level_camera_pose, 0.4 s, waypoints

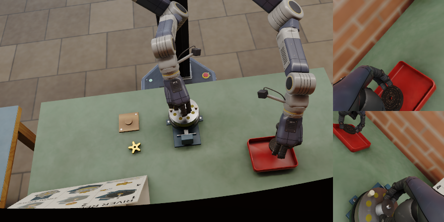R -26 919 536, 1 100 -2, 30 -2 -95, 25, tips 15 28 124, 23 68 125, 5 67 125, -10 43 56, -22 42 51. L 293 966 396, 0 100 0, 22 0 98, 48, tips 15 -16 124, 24 -78 126, 6 -79 125, -10 -43 56, -22 -42 51. Base. Camera 1023, -8 87 49, 100 9 0
R493730384501600498530498405025t500500500i500500500m500500500r500500500l500500500 L573742349500600500522500598048t500500500i500500500m500500500r500500500l500500500 B500500500

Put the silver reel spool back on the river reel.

R493730384501600498530498405028t500498500i500502500m499502500r500499500l501500500 L573741349500600500522500598033t500480496i499510499m500510498
